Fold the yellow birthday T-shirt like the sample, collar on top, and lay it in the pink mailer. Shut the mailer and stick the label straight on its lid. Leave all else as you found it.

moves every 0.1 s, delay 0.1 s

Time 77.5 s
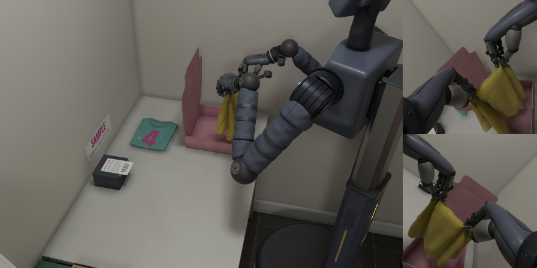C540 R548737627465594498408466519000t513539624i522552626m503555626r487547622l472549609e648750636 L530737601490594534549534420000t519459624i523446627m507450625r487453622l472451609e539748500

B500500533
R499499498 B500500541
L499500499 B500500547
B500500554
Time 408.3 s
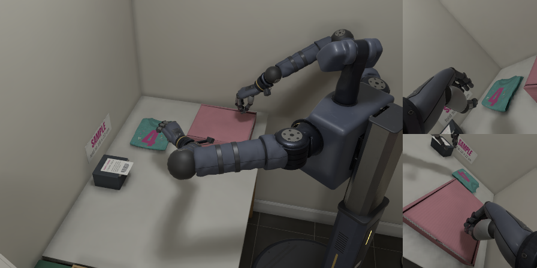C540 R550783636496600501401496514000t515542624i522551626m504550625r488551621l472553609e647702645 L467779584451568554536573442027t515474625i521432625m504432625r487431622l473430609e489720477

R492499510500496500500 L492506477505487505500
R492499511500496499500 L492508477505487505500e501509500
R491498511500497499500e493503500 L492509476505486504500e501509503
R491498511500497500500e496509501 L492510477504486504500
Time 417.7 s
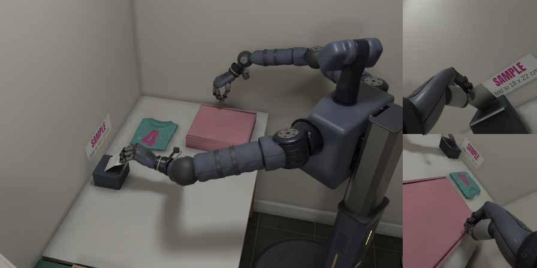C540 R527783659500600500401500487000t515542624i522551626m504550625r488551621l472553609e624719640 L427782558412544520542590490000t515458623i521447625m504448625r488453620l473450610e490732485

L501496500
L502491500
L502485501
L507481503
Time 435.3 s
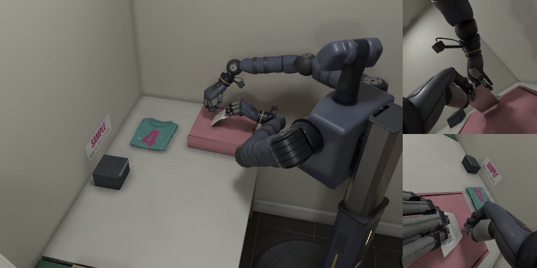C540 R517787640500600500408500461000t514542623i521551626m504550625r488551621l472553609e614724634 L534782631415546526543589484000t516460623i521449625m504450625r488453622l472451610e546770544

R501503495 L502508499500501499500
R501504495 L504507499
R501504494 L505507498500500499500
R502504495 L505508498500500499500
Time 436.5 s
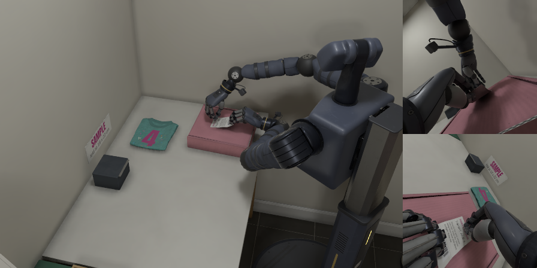C540 R519794635500600500408500461000t514542623i521551626m504550625r488551621l472553609e615726635 L539792629418551526548586482000t516460623i521449625m504450625r488453622l472451610e551774543

R500501500
hold
hold
R500501500 Lt502488496i499509496m500506498
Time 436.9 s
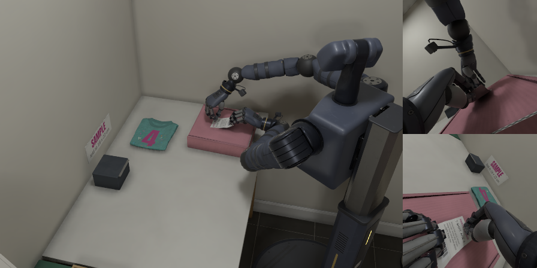C540 R519794635500600500408500461000t514542623i521551626m504550625r488551621l472553609e615726635 L539792629419552526549585482000t516460623i521449625m504450625r488453622l472451610e551774543

hold
R500503499
R500504499
R500505500
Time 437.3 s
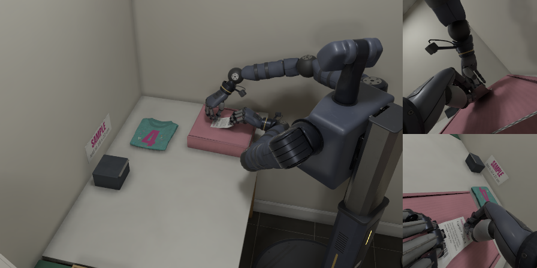C540 R519795635500600500408500461000t514542623i521551626m504550625r488551621l472553609e615727635 L539792629419552526549585482000t516461624i522450625m504451625r488453622l472451610e551774543

R500505500
R501504500
R500502500
hold
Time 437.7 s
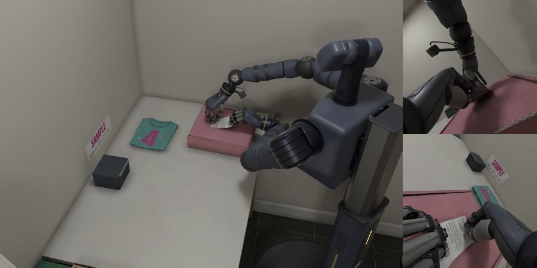C540 R519797635500600500408500461000t514542623i521551626m504550625r488551621l472553609e615728635 L539792629419552526549585482000t516461624i522450625m504451625r488453622l472451610e551774543

hold
hold
R501501500
R501502500
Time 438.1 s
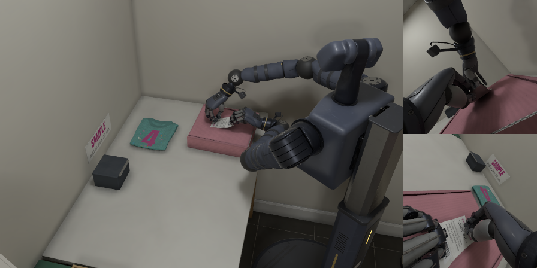C540 R519797635500600500408500461000t514542623i521551626m504550625r488551621l472553609e615728635 L539792629419552526549585482000t516461624i522450625m504451625r488453622l472451610e551774543

R500503500
R500503500
R500504499t501509497i500495498m500498499
R500505500t502515495i499492497m500497499
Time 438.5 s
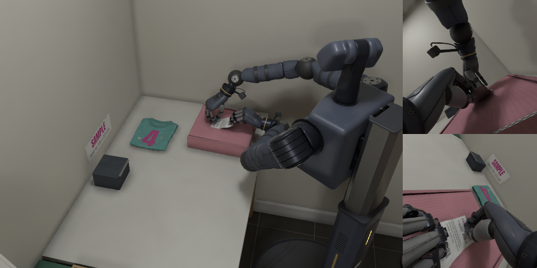C540 R519798635500600500408500461000t514542623i521550625m504549625r488551621l472553609e615728634 L539792629419552526549585482000t516461624i522450625m504450625r488453622l472451610e551774543

R501505500t503517494i499491496m500496498
hold
R501505500
R501506500
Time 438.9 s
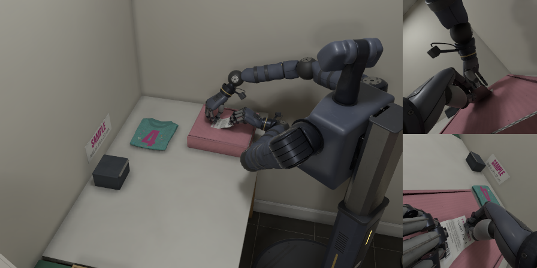C540 R519798635500600500408500461000t514544623i522550625m504549625r488551621l472553609e615729634 L539792629419552526549585482000t516461624i522450624m504450625r488453622l472451610e551774543

hold
hold
Lt501487495m501506496
hold
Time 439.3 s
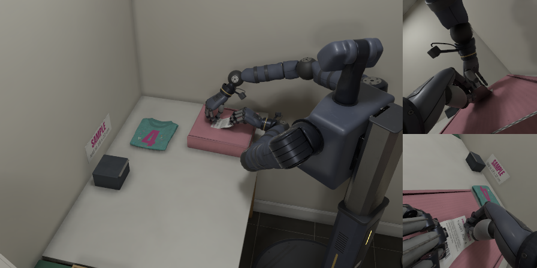C540 R519798635500600500408500461000t514544623i522550625m504549625r488551621l472553609e615729634 L539792629419552526549585482000t516461624i522450624m504450625r488453622l472451610e551774543

hold
hold
Lt500493498i499504498m500503498
Lt500501500i500501500m499500500
Lt500502500i500498500m500499500r500498500l500498500
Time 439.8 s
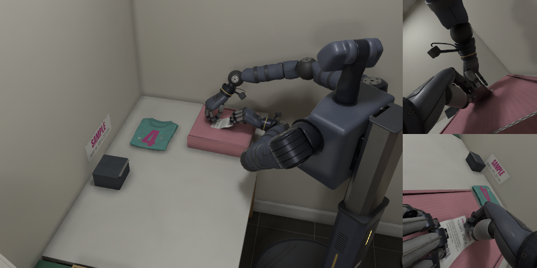C540 R519798635500600500408500461000t514544623i522550625m504549625r488551621l472553609e615729634 L539792629419552526549585482000t516461624i522449625m505450625r488453622l472451610e551774543

Lt500503500i500497500m500497500r500497500l500497500
Lt500503500i500496500m501496500r500495500l499495500
Lt500507500i500491500m500489500r500492500l499490501
Lt499508500r500488500l500487500
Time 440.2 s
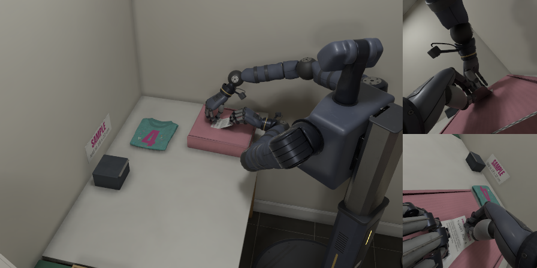C540 R519798635500600500408500461000t514544623i522550625m504549625r488551621l472553609e615729634 L539792629419552526549585482006t516466624i522445625m505445625r488448621l472445610e551774543

Lt499508500i500493501r500489500
Lt498505500
Lt498503500
Li499499500
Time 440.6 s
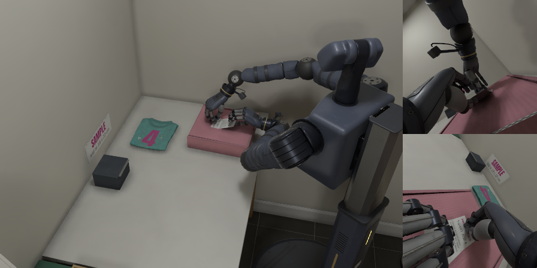C540 R519798635500600500408500461000t514544623i522550625m504549625r488551621l472553609e615729634 L539792629419552526549585482021t516474624i522438625m505438625r488437621l472436610e551774543

Lt498500500
Lt498499500
hold
Lt498498500
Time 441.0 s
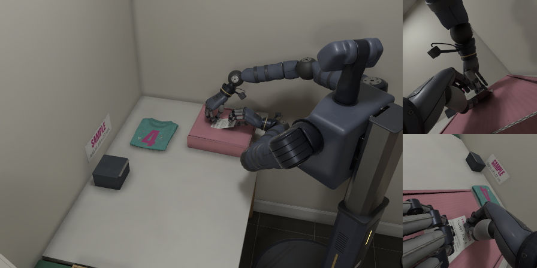C540 R519798635500600500408500461000t514544623i522550625m504549625r488551621l472553609e615729634 L539792629419552526549585482021t515473624i521437625m505438625r488437621l472435610e551774543

hold
L500501500t499498500
L501501500
L502500499t499499500
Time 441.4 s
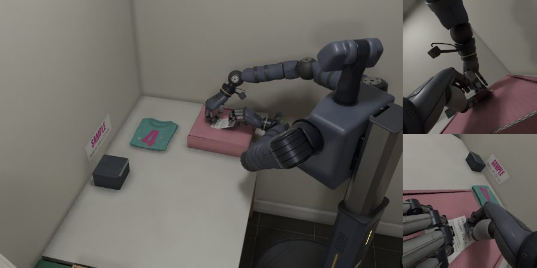C540 R519798635500600500408500461000t514544623i522550625m504549625r488551621l472553609e615729634 L540792629419552526549585482019t515471624i521437625m505438625r488437621l472435610e552774543

L504500499
L505500499
L504500499t501497500
R501507499 L503500499
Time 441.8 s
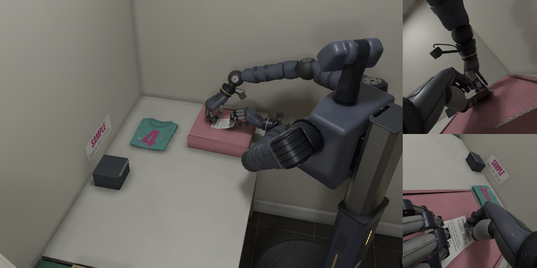C540 R519798635500600500408500461000t514544623i522550625m504549625r488551621l472553609e615729634 L541792628419552526549585482018t514471624i521437625m505438625r488437621l472435610e552774543

L504500499t501498500
L504500500
L504500500
L503500499
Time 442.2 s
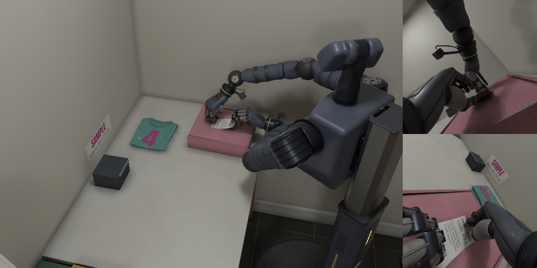C540 R519798635499600500408500461000t514544623i522549625m504549624r488551621l472553609e615729634 L543792628419552526549585482016t515469624i521437625m505438625r488437621l472435610e553774543

L503500499e500498502
L503499499
L504499499
L504500499500500499500e500498503
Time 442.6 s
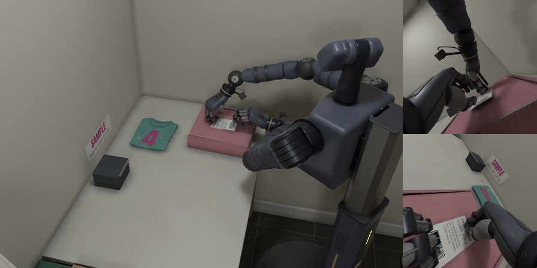C540 R519798635499600500408500461000t514544623i522549625m504549624r488551621l472553609e615729634 L545791627419552526549585482016t515469624i521437625m505438625r488437621l472435610e553774543

L502500500e499497503
Le500498502
L500500500
hold
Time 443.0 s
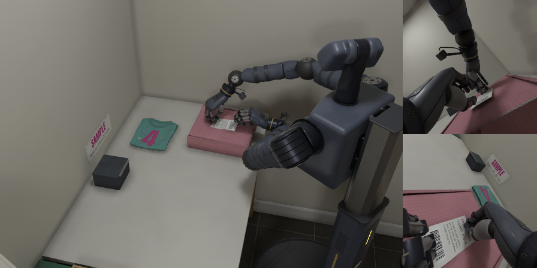C540 R519798635499600500408500461000t514544623i522549625m504549624r488551621l472553609e615729634 L546791627419553526549585482016t515469624i521437625m505438625r488437621l472435610e553773544

hold
hold
hold
L499501501
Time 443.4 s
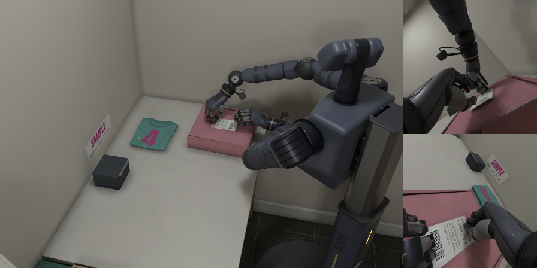C540 R519798635499600500408500461000t514544623i522549625m504549624r488551621l472553609e615729634 L546791627419553526549585482016t515469624i521437625m505438625r488437621l472435610e553773544

hold
L499501501
hold
hold
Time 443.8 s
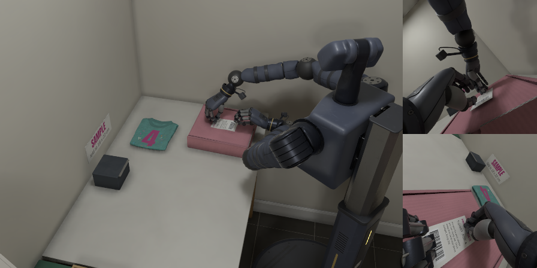C540 R519798635499600500408500461000t514544623i522549625m504549624r488551621l472553609e615729634 L546791627419553526549585482016t515469624i521437625m505438625r488437621l472435610e553773544

hold
L500499498t500509500i500492500m499491500r500491500l500491500
L500497494t500517500i500483500m499484500r500485500l501486500
L499495488501500499500t500524500i500477500m500482501r500479500l499477499
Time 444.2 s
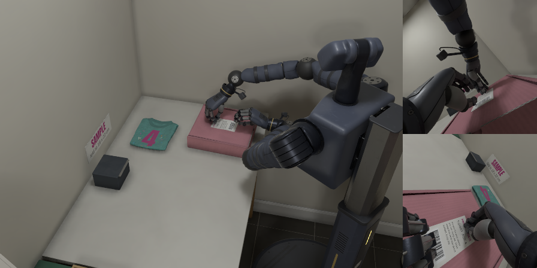C540 R519798635499600500408500461000t514544623i522549625m504549625r488551621l472553609e615729634 L546791626419553526549585482032t515476625i521430625m504430625r488429622l473427610e552773543

L499492482t500519500i500481500m500482500r500485501l500484499
L498491473501501499500m500487500r500488500e484512479
L497492467500502499500l501498500e482516471
L492493462500503499500t500502500e483519462
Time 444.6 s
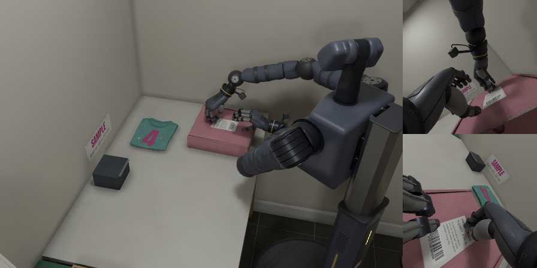C540 R519798635499600500408500461000t514544623i522549625m504549624r488551621l472553609e615729634 L546787615421554528551584482069t515495625i521411625m504411625r488412622l473411609e545778534

L486493460500503498500e488522453
L482494460499502499500l500498499e493522447
L481494461499502499500e497520446
L480493461500502499500e501517444
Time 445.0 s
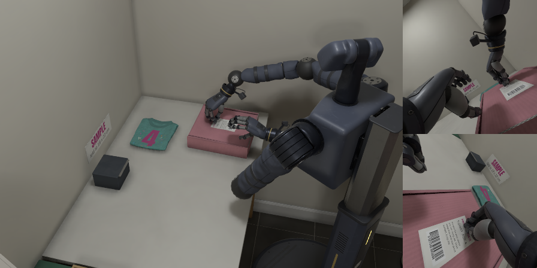C540 R519798635499600500408500461000t514544623i522549625m504549624r488551621l472553609e615729634 L539784598423556531552583479070t515496625i521411625m504411625r488411622l473410608e541787512

L479492461500502499500e502513444
L479491462499503499500e493504450
L479491463499503499500e482495456
L477490464500502499500e476489459
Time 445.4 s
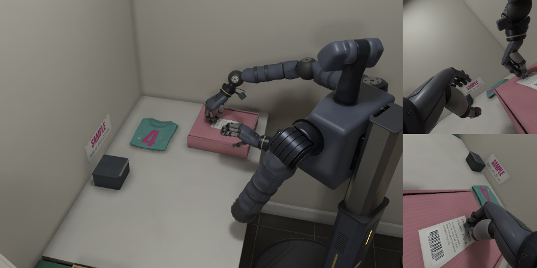C540 R519798635500600500408500461000t514544623i522549625m504549624r488551621l472553609e615729634 L530780581426558534553581476070t515496625i521411625m504411625r488411622l473409608e538789490

L476490464500502499500e475486460
L475489465499502499500e474482459
L475489466499502498500e474477459
R501506500 L476489469499502498500e476474461
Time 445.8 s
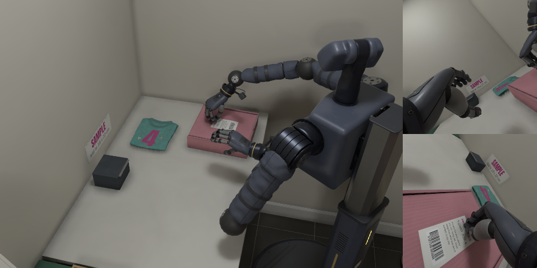C540 R519798635500600500408500461000t514544623i522549625m504549624r488551621l472553609e615729634 L520775565429560536554580473070t515496625i521411625m504411625r488411622l473409608e526781472

L477490473499502499500e478473464
L480492479499502499500e482474471
L484494484e486478478
L489496489
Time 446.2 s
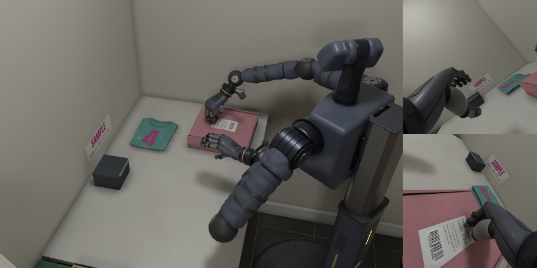C540 R519798635500600500408500461000t514544623i522549625m504549625r488551621l472553609e615729634 L511771555431562538554579470070t515496625i521411625m504411625r488411622l473409608e518770459

L493498494500500500500
L497499498
hold
hold
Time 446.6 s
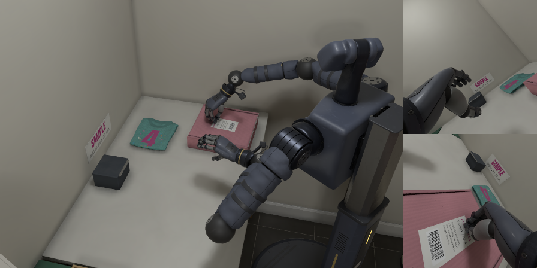C540 R519798635500600500408500461000t514544623i522549625m504549625r488551621l472553609e615729634 L510770553431562538554579470070t515496625i521411625m504411625r488411622l473409608e517767457

hold
R502504500i498492497
R502501500
R503498499
R506497499
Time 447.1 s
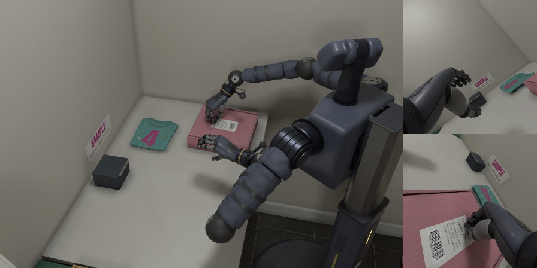C540 R520798635500600500408500461000t514545623i521551626m504550625r488551621l472553609e616728635 L509770553431562538554579470070t515496625i521411625m504411625r488411622l473409608e517767457

R509496498i499490496
R510497497
R510499497
R510501497
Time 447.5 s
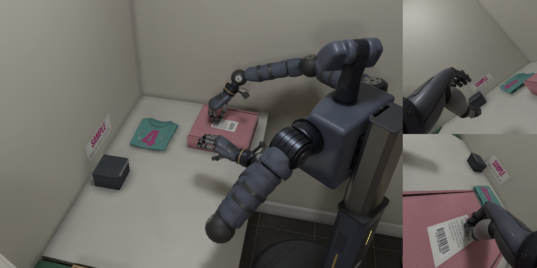C540 R524797634500600500408500461000t514545623i521551626m504550625r488551621l472553609e620727637 L510770553431562538554579470070t515496625i521411625m504411625r488411622l473409608e517767457

R510501497t503510497i500492497m500497499
R507504498t502501500i500497499m500499500
R504506499t501500500i500498499m501500500
R502506499t501500499m500500499
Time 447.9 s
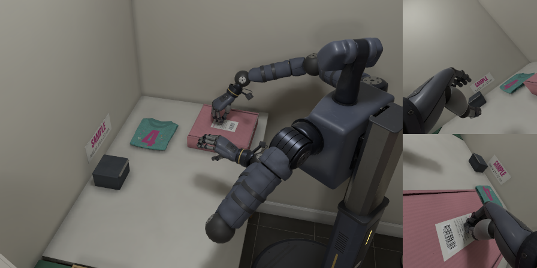C540 R527798633500600500408500461000t514543624i521551626m504550625r488551621l472553609e623727639 L510770553431562538554579470070t515496625i521411625m504411625r488411622l473409608e517767457

R501505500
hold
R502505500500499499500m500499500
hold
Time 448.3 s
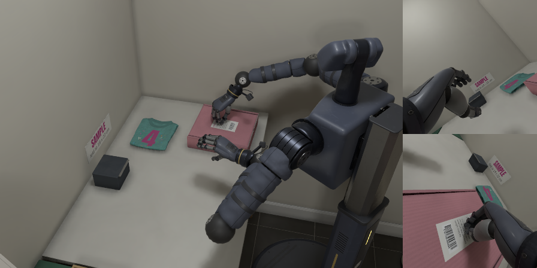C540 R527798633500600500408500461000t514542623i521551625m503550625r488551621l472553609e623727639 L510770553431562538554579471070t515496625i521411625m504411625r488411622l473409608e517767457

hold
Ri500498500
hold
R501506500
hold
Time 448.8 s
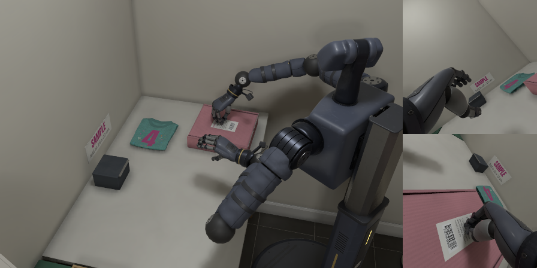C540 R527798633500600500408500461000t514542623i521550626m504550625r488551621l472553609e623727639 L510770553431562538554579470070t515496625i521411625m504411625r488411622l473409608e517767457

hold
Ri501500500
R502507500t501502499
Rt501505498i500498499m501499500
Rt502512496i499495498m501498499
Rt503516494i499493496m501497498
R501506500
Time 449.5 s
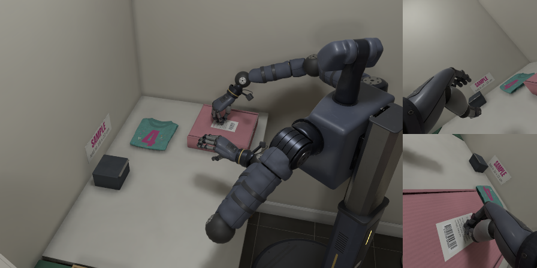C540 R527798633500600500408500460000t513542623i522548625m504549624r488551621l472553609e623727639 L510770553431562538554579471070t515496625i521411625m504411625r488411622l473409608e517767457

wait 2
R500505500t503513496i499496498m500498499r500501500l500501500
R501503500499500500500t502503499i499503500m499504501r499506501l500505500
R501500500499500501500t502491501i499510500m499509500r500508500l500507500
R501497500499500502500t502487501i500514501m500509500r500508499l500509500
